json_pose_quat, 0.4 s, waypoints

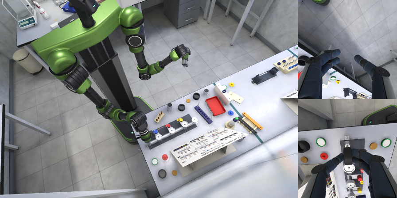R 517 -118 142, -1 0 -100, -96 29 1, 13, tips 0 -14 146, 12 16 146, -12 16 146. L 252 553 153, 9 18 -98, -51 86 11, 34, tips 0 26 145, 12 -25 146, -12 -25 146. Base. Camera 808 -211 1218, -42 25 -87, 66 75 -10
{"right": {"position": [0.517, -0.118, 0.142], "rotation": [0.004, 0.597, -0.802, -0.002], "gripper": 0.013, "thumb": [0.000, -0.014, 0.146], "index": [0.012, 0.016, 0.146], "middle": [-0.012, 0.016, 0.146]}, "left": {"position": [0.252, 0.553, 0.153], "rotation": [0.067, -0.258, 0.961, 0.075], "gripper": 0.034, "thumb": [0.000, 0.026, 0.145], "index": [0.012, -0.025, 0.146], "middle": [-0.012, -0.025, 0.146]}, "base": [0.000, 0.000, 0.000]}

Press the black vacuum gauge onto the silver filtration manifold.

{"right": {"position": [0.516, -0.120, 0.135], "rotation": [0.005, 0.593, -0.805, -0.001], "gripper": 0.000, "thumb": [0.000, -0.004, 0.142], "index": [0.012, 0.008, 0.144], "middle": [-0.012, 0.007, 0.143]}, "left": {"index": [0.012, -0.026, 0.146]}}
